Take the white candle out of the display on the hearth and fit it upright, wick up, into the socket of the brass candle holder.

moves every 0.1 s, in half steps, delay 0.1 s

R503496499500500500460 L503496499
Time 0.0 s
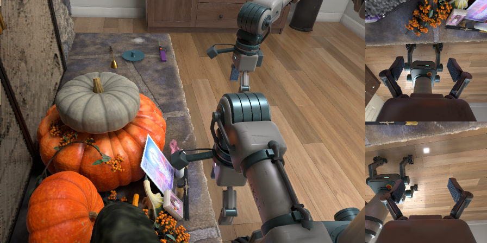C541 R548617426500600500495500600096e606543477 L525619332499600500494500600096e546573255

R491504490500500500460
R473516480500500500460
R455530465500502500464
R441540453
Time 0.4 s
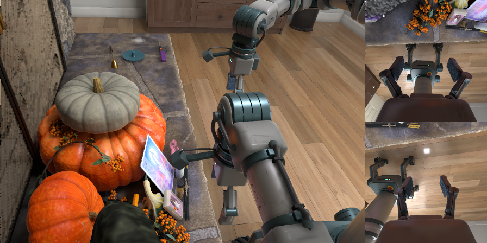C541 R542621422501600500495501600047e603563474 L525619332499600500494500600096e546573255

R431546443501502503500 L501498498
R428546442501502503500
R428548442501504503500
R429548444
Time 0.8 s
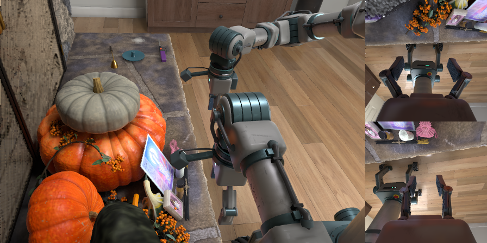C541 R527632410501600500497500600047e589586460 L525619332499600499494500600096e546573255

R435548446501502503500
R441544453501502503500
R451540461
R462532469499502502500
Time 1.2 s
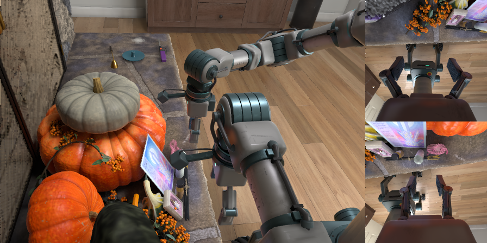C541 R514642400501600500498500600047e578594447 L525619332499600500494500600096e546573255

R472524477
R482516485
R490506492
hold
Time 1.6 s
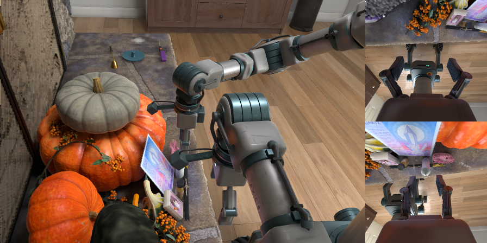C541 R510647397501600500499500600047e575596443 L525619332499600500494500600096e546573255

hold
R503498499
hold
R503496499
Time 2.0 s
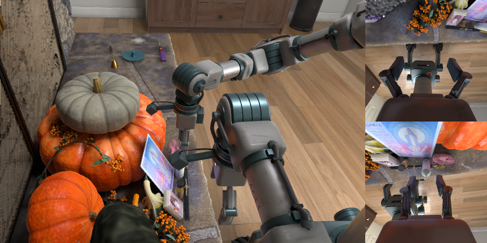C541 R510647397500600500499500600047e575596443 L525619332499600500494500600096e546573255

R503494499
R503494499
hold
R503496499
hold
R503500499
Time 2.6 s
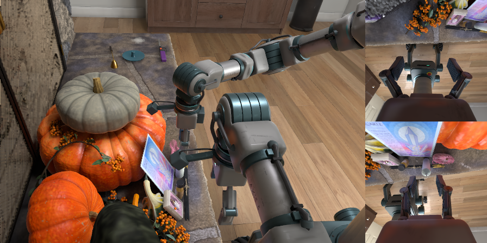C541 R510647397500600500499500600047e575596443 L525619332499600500494500600096e546573255

R503516499e504512489
R503536499
R503546499
R500548500
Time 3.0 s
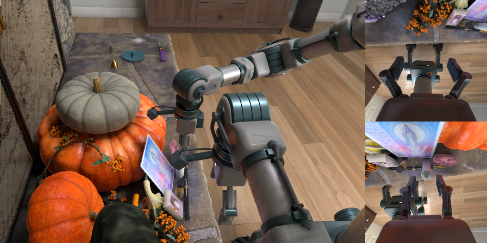C541 R510654397501600500499500600047e576598441 L525619332499600500494500600096e546573255

R501540498
R503532499
R503524499
R501516498
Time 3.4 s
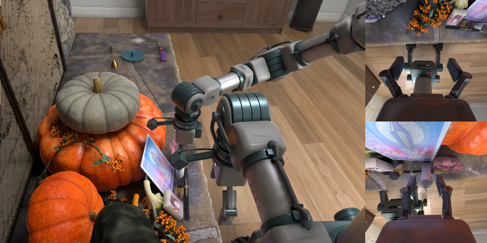C541 R510662397500600500499500600047e577600440 L525619332499600500494500600096e546573255

hold
hold
R502496501499500502460
R502496501500500500460
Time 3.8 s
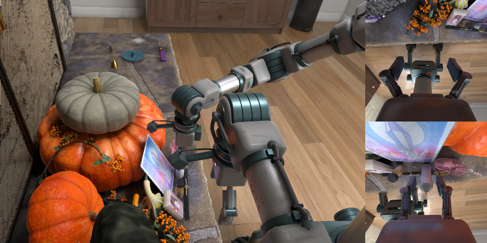C541 R510663397500600500499500600046e577600440 L525619332499600500494500600096e546573255

R501496498500500500460
R501496498500500500467
hold
hold
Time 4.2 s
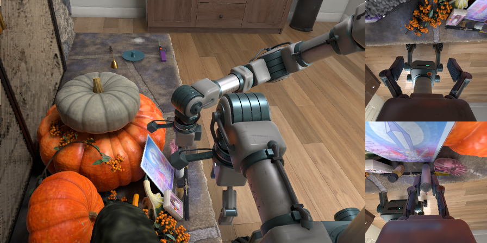C541 R510663397500600500499500600022e577600439 L525619332499600500494500600096e546573255

hold
hold
R503472499
R504442499e495492507
R512416502
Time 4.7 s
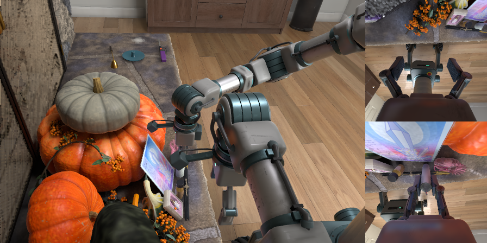C541 R510659397500600500499500600022e577599441 L525619332500600500494500600096e546573255

R525408503
R539410504
R549420505
R549436505501500498500
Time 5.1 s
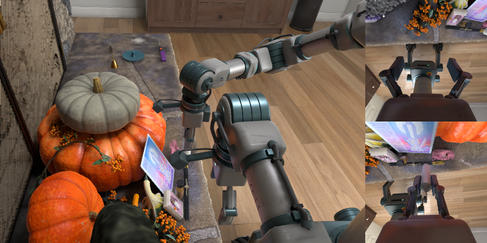C541 R516641398499600500499500600022e579594448 L525619332499600500494500600096e546573255

R539454504e505472527
R523474502e498478518
R508488501
hold
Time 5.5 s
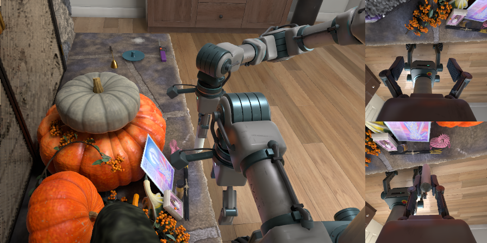C541 R523633399500600500499500600022e580590453 L525619332499600500494500600096e546573255

hold
hold
hold
R501496498
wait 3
B499497501
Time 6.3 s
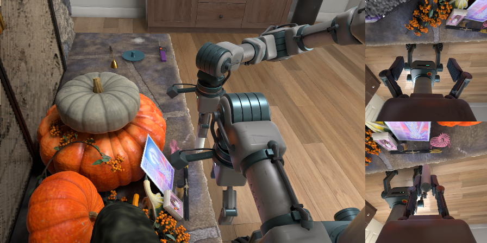C541 R522633399500600500499500600022e580590452 L525619332499600500494500600096e546573255

B499490504
R502496501 B498483507
B497475510
B495469512
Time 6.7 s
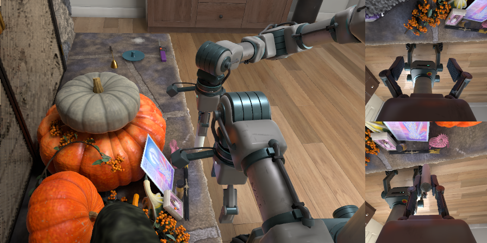C541 R522633401500600500498500600022e579590458 L525619335499600500493500600096e548573260

B495463514
B494457517
B493451519
B493447521
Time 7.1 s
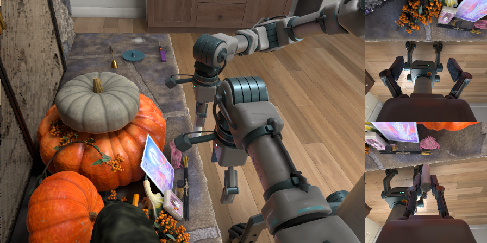C541 R520633413500600500493500600022e574589473 L527619347499600500488500599096e553573275

B493442523
B492437525
B491434526
B491431527
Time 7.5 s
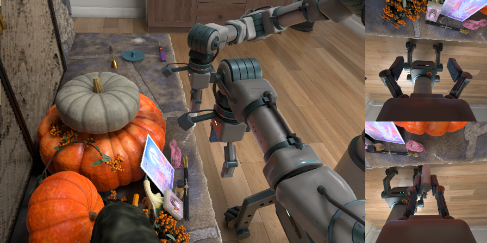C541 R517633430500600500486500599022e566589495 L528619365499600500481500598096e560573295

B491429528
B491427529
B491427529
B491427529
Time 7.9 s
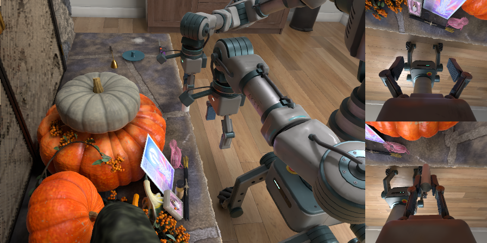C541 R511633451500600500478500598022e554590519 L528619386499600500473500596096e565573319

B491428528
B491429527
B491431527
B492435526
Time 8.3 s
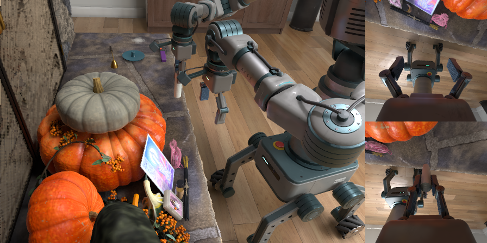C541 R503633471500600500470500595022e541590542 L525619408500600499465500594096e569573344

B492438524
B493441523
B493446521
B494452519
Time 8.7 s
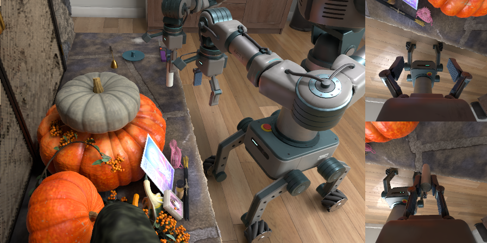C541 R496633487500600500463500593022e528590560 L522619426500600499458501591096e570573364

B494457517
B495464514
B496470512
B497477509
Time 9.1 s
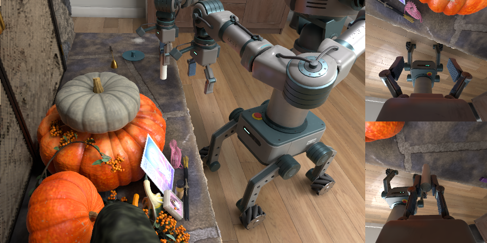C541 R490633498500600500459501591022e520590571 L519619438500600499454501589096e570573377

B497484506
B498491504
hold
hold
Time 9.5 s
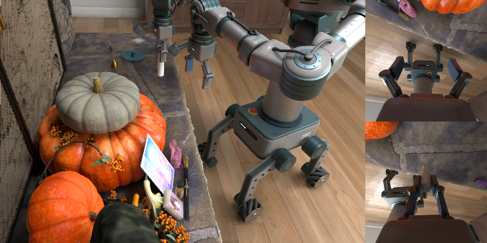C541 R488633501500600500457501590022e517590574 L518619442500600499453501588096e570573381

hold
hold
hold
R478500507
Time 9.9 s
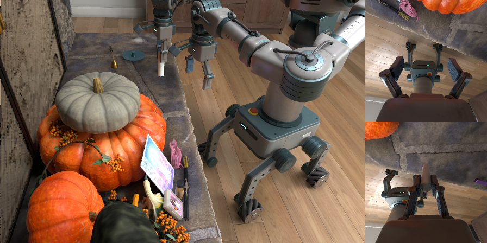C541 R488633501500600500457500590022e517590574 L518619442500600500453500588096e570573381

R453502511
R428504516
R411506521
R402508524
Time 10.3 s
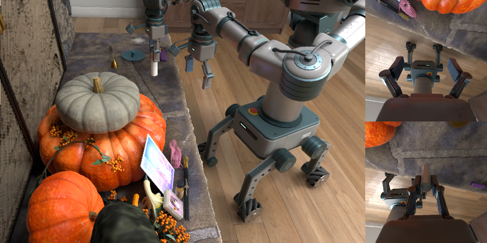C541 R476635504501600500457501590022e514587572 L518619442500600499453500588096e570573381

R398508522
R399512520
R399516520
R403520522
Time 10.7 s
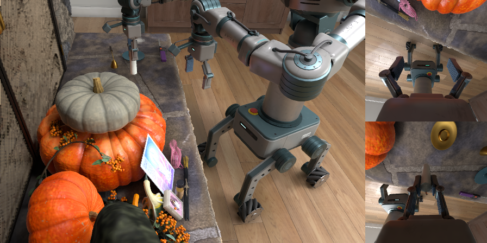C541 R454638509502600500457501590022e509584565 L518619442500600499453500588096e570573381

R410524520
R429532514
R450534509501502504500
R475530506
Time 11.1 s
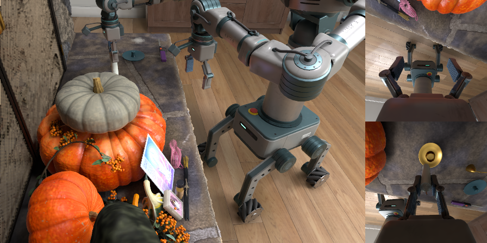C541 R436645513502600500457501590022e504582554 L518619442500600499453500588096e570573381

R493522502
R501510498
R503502499
hold
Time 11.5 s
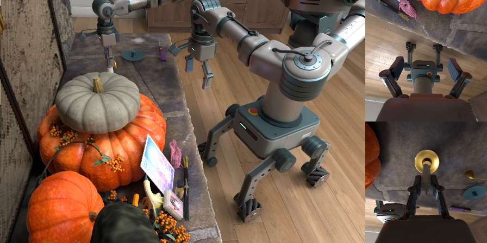C541 R434650513500600500458500591022e504583552 L518619442500600499453500588096e570573381

hold
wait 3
R504494499
hold
hold
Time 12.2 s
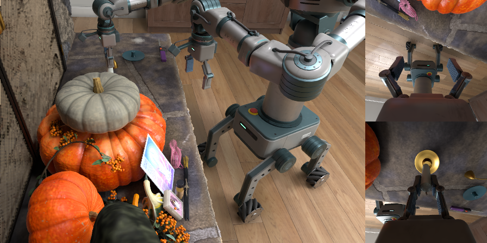C541 R434650513500600500458500591022e504583552 L518619442500600499453500588096e570573381

hold
R505500504
R508506507
R508508507
R507510505
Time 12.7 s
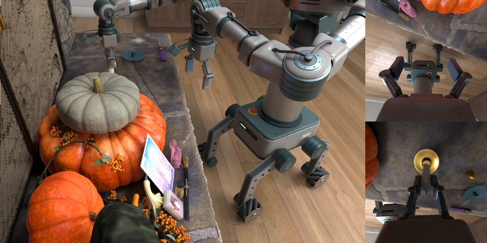C541 R435652515500600500458500591022e504584553 L518619442500600499453500588096e570573381

R504510501
R502510501
R499508497e493494485
R499508497e490488486
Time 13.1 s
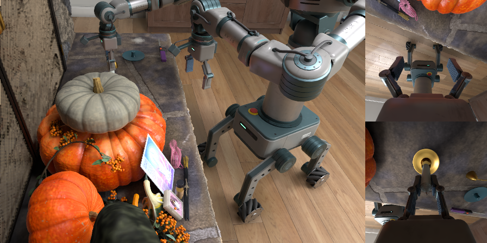C541 R435655515500600500458500591022e504584552 L518619442500600499453500588096e570573381

R499506497e490486486
R499504497e490488486
R501510498e492490486
R502516501e493492485
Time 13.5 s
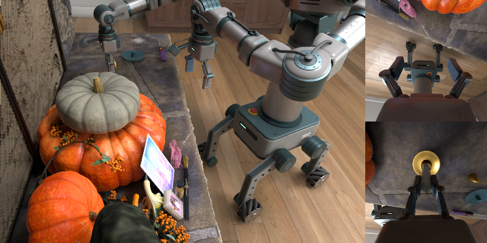C541 R434658514500600501458500591022e502581551 L518619442500600499453500588096e570573381

R504518501e493492485
R504516499e492490482
R504512501e492490482
R504506499e493490485
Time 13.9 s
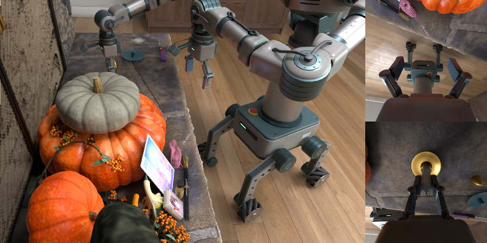C541 R434662514500600501458500591022e501579550 L518619442500600499453500588096e570573381

R504504501
hold
hold
hold
R504504499500500500531
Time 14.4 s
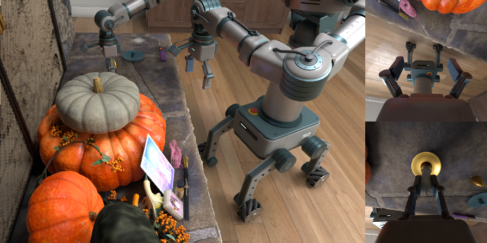C541 R434662515500600500458500591022e500578550 L518619442500600499453500588096e570573381

hold
hold
hold
hold
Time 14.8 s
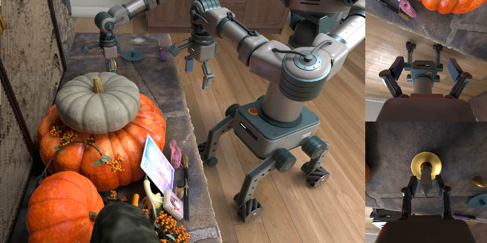C541 R434663514500600500458500591053e501578550 L518619442500600499453500588096e570573381

hold
R502490501500500500513
R502464501
R503432499500498500524
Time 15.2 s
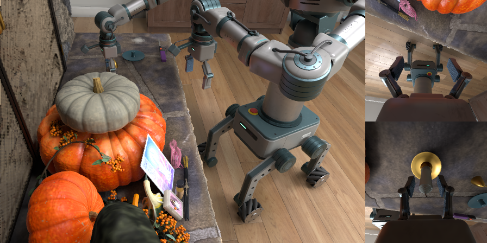C541 R434662515500600500458500591062e500577551 L518619442500600499453500588096e570573381

R506406500
R512394502500500500519
R528402506
R544422508501500498509
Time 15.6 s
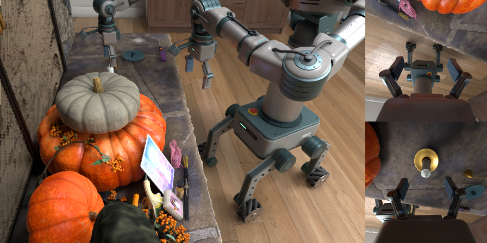C541 R435643515499600500457500590093e500569562 L518619442500600499453500588096e570573381

R549446507
R541466504
R525484503
R511494500
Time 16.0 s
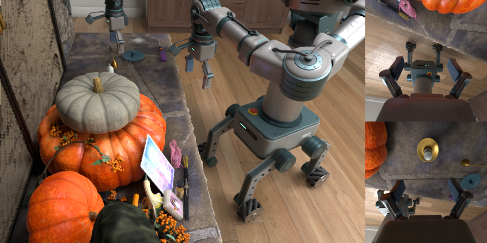C541 R444633516499600500457500590096e502565570 L518619442500600499453500588096e570573381

hold
hold
hold
hold
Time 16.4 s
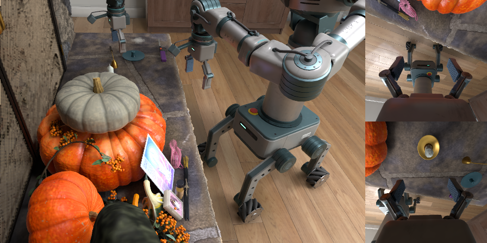C541 R444633516500600500457500590096e502566570 L518619442500600499453500588096e570573381

hold
hold
hold
hold
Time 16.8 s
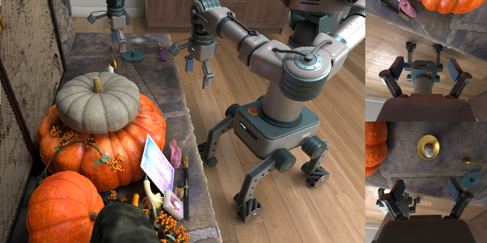C541 R444633516500600500457500590096e502566570 L518619442500600499453500588096e570573381

hold
hold
hold
hold
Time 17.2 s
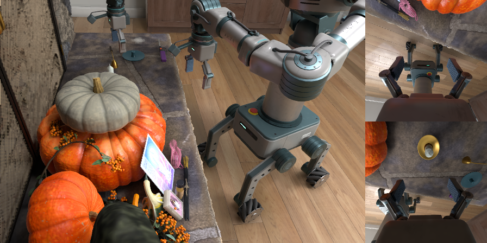C541 R444633516500600500457500590096e502566570 L518619442500600499453500588096e570573381

done
